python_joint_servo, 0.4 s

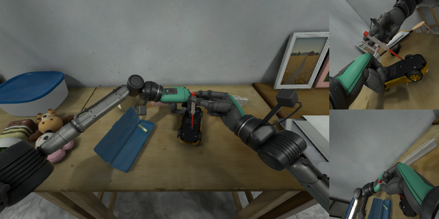R joints 26 39 -23 128 24 -31 113, 560 -51 164, 34 94 -3, 93 -34 -12, 7, tips 14 37 125, 20 59 127, 4 58 126, -11 43 56, -22 42 51. L joints 73 24 -55 74 108 -55 -62, 613 -47 51, 7 -48 -87, -8 87 -49, 0, tips 21 -44 81, 17 -50 125, 6 -43 74, -10 -40 66, -23 -39 60. Torso joints 122. Base. Head 5 25. Camera 220 8 419, 74 7 -66, 8 -100 -2
right.servo_j([0.461, 0.689, -0.403, 2.241, 0.423, -0.533, 1.970])
right.gripper.move(0.007)
right.move_thumb(0.014, 0.037, 0.125)
right.move_index(0.020, 0.059, 0.127)
right.move_middle(0.004, 0.058, 0.126)
right.move_ring(-0.011, 0.043, 0.056)
right.move_little(-0.022, 0.042, 0.051)
left.servo_j([1.273, 0.423, -0.954, 1.293, 1.884, -0.959, -1.080])
left.gripper.move(0.000)
left.move_thumb(0.021, -0.044, 0.081)
left.move_index(0.017, -0.050, 0.125)
left.move_middle(0.006, -0.043, 0.074)
left.move_ring(-0.010, -0.040, 0.066)
left.move_little(-0.023, -0.039, 0.060)
torso.move(0.122)
base.move(0.000, 0.000, 0.000)
head.move(0.081, 0.429)

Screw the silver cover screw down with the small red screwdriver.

right.servo_j([0.411, 0.660, -0.392, 2.220, 0.357, -0.400, 1.931])
right.gripper.move(0.000)
right.move_thumb(0.016, 0.049, 0.121)
right.move_index(0.020, 0.052, 0.124)
right.move_middle(0.003, 0.052, 0.124)
left.servo_j([1.270, 0.414, -0.962, 1.277, 1.879, -0.958, -1.088])
left.move_index(0.016, -0.055, 0.126)
left.move_ring(-0.010, -0.041, 0.066)
left.move_little(-0.022, -0.038, 0.060)
head.move(0.078, 0.429)
